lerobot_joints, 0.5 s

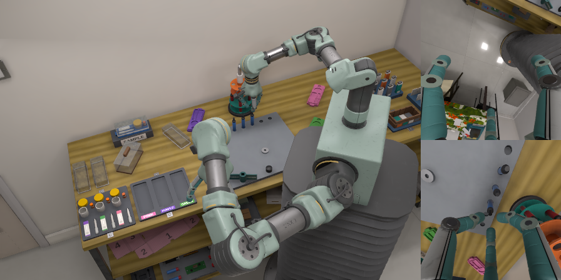R joints 82 65 -99 96 111 -89 119, 468 -415 130, 1 0 -100, 50 -87 0, 26, tips 0 -21 147, 18 10 146, -18 11 147. L joints 129 61 -91 120 -110 139 -79, 338 302 464, 0 0 -100, 0 -100 0, 142, tips 0 82 147, 71 -41 147, -71 -41 147. Torso joints 427. Base. Camera 30 933 1429, 30 -61 -73, -93 -36 -8
{"right_j1.pos": 82.4, "right_j2.pos": 64.7, "right_j3.pos": -98.7, "right_j4.pos": 96.4, "right_j5.pos": 110.6, "right_j6.pos": -88.8, "right_j7.pos": 118.7, "right_grip.pos": 18, "right_thumb_x.pos": 0.0, "right_thumb_y.pos": -20.9, "right_thumb_z.pos": 146.8, "right_index_x.pos": 17.6, "right_index_y.pos": 10.2, "right_index_z.pos": 146.2, "right_middle_x.pos": -18.3, "right_middle_y.pos": 10.7, "right_middle_z.pos": 146.6, "left_j1.pos": 128.7, "left_j2.pos": 61.5, "left_j3.pos": -90.8, "left_j4.pos": 119.9, "left_j5.pos": -109.6, "left_j6.pos": 139.1, "left_j7.pos": -79.4, "left_grip.pos": 100, "left_thumb_x.pos": 0.0, "left_thumb_y.pos": 82.0, "left_thumb_z.pos": 146.6, "left_index_x.pos": 71.1, "left_index_y.pos": -41.0, "left_index_z.pos": 146.5, "left_middle_x.pos": -71.1, "left_middle_y.pos": -41.0, "left_middle_z.pos": 146.5, "t1.pos": 426.8, "forward.pos": 0.0, "left.pos": 0.0, "turn_left.pos": 0.0}

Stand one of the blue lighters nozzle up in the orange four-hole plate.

{"right_j1.pos": 75.5, "right_j2.pos": 62.5, "right_j3.pos": -98.7, "right_j4.pos": 92.5, "right_j5.pos": 104.8, "right_j6.pos": -81.2, "right_j7.pos": 115.0, "right_grip.pos": 18, "right_thumb_x.pos": 0.0, "right_thumb_y.pos": -20.6, "right_thumb_z.pos": 146.9, "right_index_x.pos": 17.8, "right_index_y.pos": 10.2, "right_index_z.pos": 146.1, "right_middle_x.pos": -18.6, "right_middle_y.pos": 10.9, "right_middle_z.pos": 147.0, "left_j1.pos": 128.8, "left_j2.pos": 61.5, "left_j3.pos": -90.8, "left_j4.pos": 119.9, "left_j5.pos": -109.6, "left_j6.pos": 139.1, "left_j7.pos": -79.4, "left_grip.pos": 100, "left_thumb_x.pos": 0.0, "left_thumb_y.pos": 82.0, "left_thumb_z.pos": 146.6, "left_index_x.pos": 71.1, "left_index_y.pos": -41.0, "left_index_z.pos": 146.5, "left_middle_x.pos": -71.1, "left_middle_y.pos": -41.0, "left_middle_z.pos": 146.5, "t1.pos": 426.8, "forward.pos": -0.2, "left.pos": -0.2, "turn_left.pos": 0.0}
